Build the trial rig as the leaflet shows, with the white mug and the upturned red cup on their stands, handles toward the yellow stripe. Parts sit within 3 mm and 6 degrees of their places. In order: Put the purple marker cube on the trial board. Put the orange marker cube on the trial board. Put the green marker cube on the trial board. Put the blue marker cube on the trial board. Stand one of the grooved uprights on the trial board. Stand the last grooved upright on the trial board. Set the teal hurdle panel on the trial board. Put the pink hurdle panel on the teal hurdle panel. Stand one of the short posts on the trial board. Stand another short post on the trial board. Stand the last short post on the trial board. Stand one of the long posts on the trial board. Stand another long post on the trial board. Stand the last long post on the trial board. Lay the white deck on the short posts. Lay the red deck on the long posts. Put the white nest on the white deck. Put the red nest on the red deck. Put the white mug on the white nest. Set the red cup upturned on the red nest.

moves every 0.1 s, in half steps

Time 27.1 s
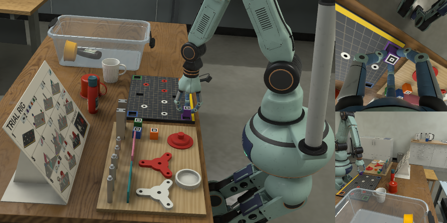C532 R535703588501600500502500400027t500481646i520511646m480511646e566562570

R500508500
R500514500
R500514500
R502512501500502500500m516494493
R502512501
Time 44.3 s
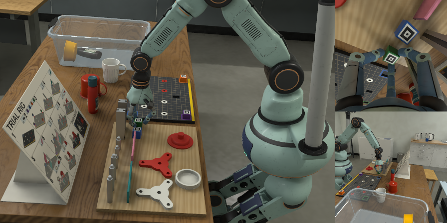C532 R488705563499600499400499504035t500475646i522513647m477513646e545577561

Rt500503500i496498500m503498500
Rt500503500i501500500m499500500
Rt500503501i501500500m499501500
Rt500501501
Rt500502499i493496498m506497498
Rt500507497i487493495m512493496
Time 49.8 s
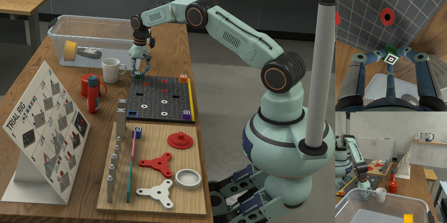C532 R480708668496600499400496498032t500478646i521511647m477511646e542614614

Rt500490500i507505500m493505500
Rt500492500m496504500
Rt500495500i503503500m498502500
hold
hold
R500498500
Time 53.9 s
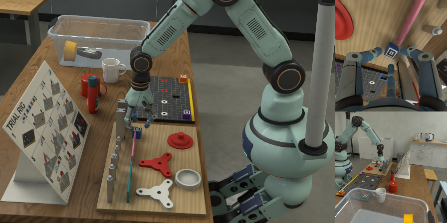C532 R488699548499600499401499513047t500469646i527516647m472516646e548574554

hold
R500512500
R500524500
R499526502
R500522500
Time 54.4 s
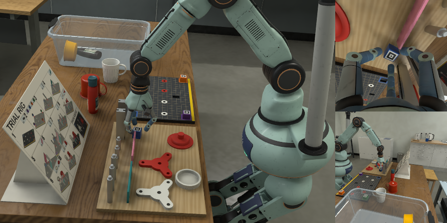C532 R488703548499600499401500513047t500469646i527516647m472516646e546576554

R500516500
R500510500
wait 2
R500500500
hold
Rt500504501i495497500m504498501
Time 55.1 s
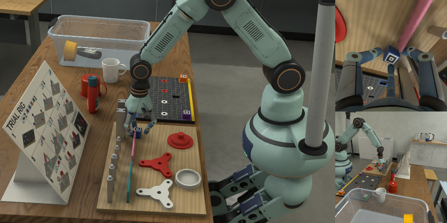C532 R488705548499600499401499513047t500469646i527516647m472516646e545577554

hold
Rt500504500m504498500
Rt500506500i495497500m506497500
Rt500506500i495497500m506497500
Rt500505500i495497500m505497500
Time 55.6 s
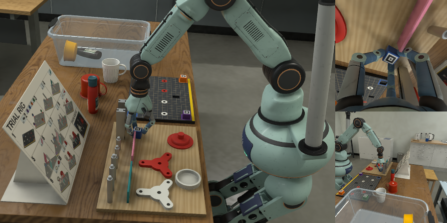C532 R488705548499600499401499513033t500477647i521512647m478512648e545577554

Rt500505500i500500499m501500499
Rt500503499i495498498m505497498
Rt500507497i490495495m511494495
Rt500509495i484491493m516491493
R500498500t500510495i484491492m517491492
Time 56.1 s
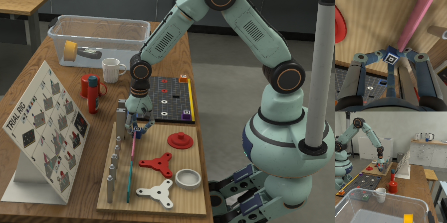C532 R488705548499600499401499513029t500479646i520511646m479511647e545577554

R500482500i484492493m516492493
R499462502m516493493
R499438506
R497420512i484493493
R493412526500496500500
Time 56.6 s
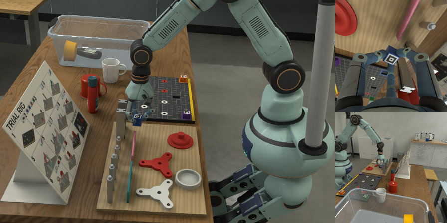C532 R488690550499600499401499512028t500480646i520511646m479511647e551571555

R490414543500494500500
R488434565500492500500
R483458584500492500500
R482488594501492498500
R479512598501492498500
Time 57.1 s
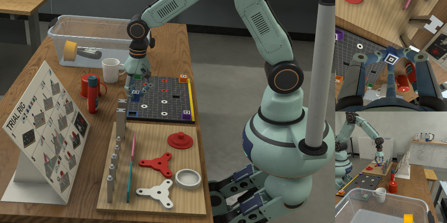C532 R484679570499600499400499505028t500480646i520511646m479511647e556567562

R483538588500492500500
R488558577502492501500
R490574557502494501500
R494582536502496501500i483494493m517494493
R497570520
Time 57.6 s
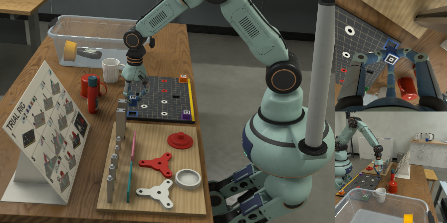C532 R481696587499600499400499499028t500480646i520511646m479511647e546577571

R499550506
R500532500
R500520500
R500510500
R500506500
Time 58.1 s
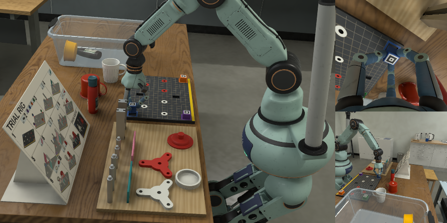C532 R481703587499600500400499499028t500480645i520511647m480512647e542581572

hold
hold
hold
R500506500500498500500
R501512498
R501514498t500508497i483494493m517494493
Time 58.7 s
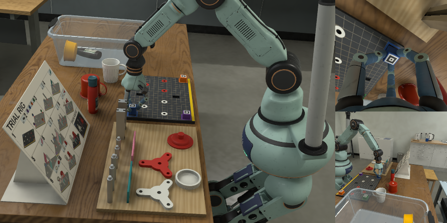C532 R481705587499600500400499498028t500480645i520511647m480512647e542582572

R500512500
R500512500
R500510500501500503500
R502510501500500504500
R503508499500500504500
